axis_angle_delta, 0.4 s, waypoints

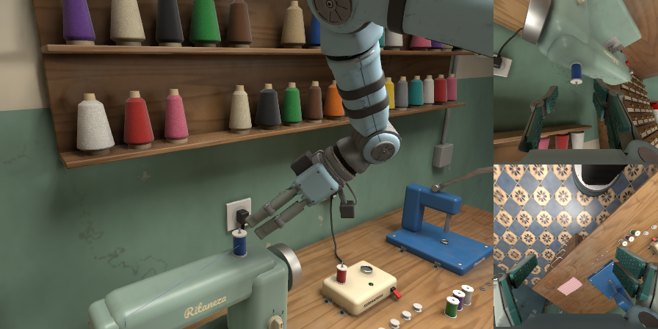R 552 -212 366, 0 0 -100, 0 100 0, 120. L 326 564 355, 8 75 -66, -99 11 0, 60. Camera -244 493 623, 94 17 -29, 18 -98 -1

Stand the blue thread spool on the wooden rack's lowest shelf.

left position: 0.5 4.2 -4.8; rotation: -0.80 -0.56 0.21 0.1
